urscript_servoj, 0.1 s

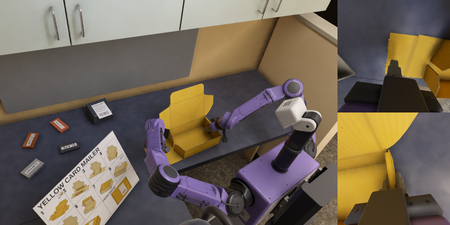R joints 134 20 46 120 -83 -61 118, 500 -80 25, 52 -4 -85, -8 -100 0, 13. L joints 136 51 37 102 -37 -85 51, 502 291 43, -2 -6 -100, -10 -99 6, 0. Torso joints 537. Base. Camera -154 815 1188, 53 -47 -71, -57 -81 11
servoj([2.3451, 0.3491, 0.7988, 2.0888, -1.4456, -1.0605, 2.0655]) # right
rq_move(219) # right
servoj([2.3782, 0.8893, 0.6478, 1.7716, -0.6405, -1.4815, 0.8919]) # left
rq_move(255) # left
set_torso([0.537])
set_base([0.000, 0.000, 0.0000])

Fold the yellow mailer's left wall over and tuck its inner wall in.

servoj([2.3403, 0.3284, 0.7773, 2.1021, -1.5290, -1.0582, 2.1405]) # right
rq_move(245) # right
servoj([2.3598, 0.8712, 0.6200, 1.7064, -0.7055, -1.5382, 0.8675]) # left
rq_move(254) # left
set_base([0.000, 0.000, -0.0004])
